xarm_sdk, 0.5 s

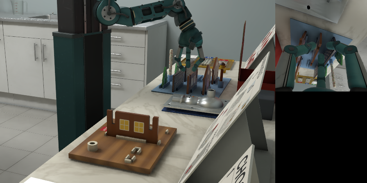R 265 191 925, -7 16 -98, -100 -2 7, 30, tips 0 -23 152, 20 12 152, -20 12 152. Base. Camera 858 -1068 1234, -53 80 -29, 83 56 2
arm.set_servo_cartesian([265.2, 190.9, 925.1, 175.8, 9.5, -89.8])
arm.set_gripper_position(172)
arm.move_thumb(0.0, -23.1, 152.2)
arm.move_index(20.4, 11.8, 152.2)
arm.move_middle(-20.0, 11.6, 152.0)
base.move(0.0, 0.0, 0.0)

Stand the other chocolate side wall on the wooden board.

arm.set_servo_cartesian([250.1, 238.7, 914.6, 179.9, 14.8, -78.9])
arm.set_gripper_position(171)
arm.move_thumb(0.0, -22.4, 152.2)
arm.move_index(20.6, 11.7, 152.2)
arm.move_middle(-19.3, 11.0, 152.1)
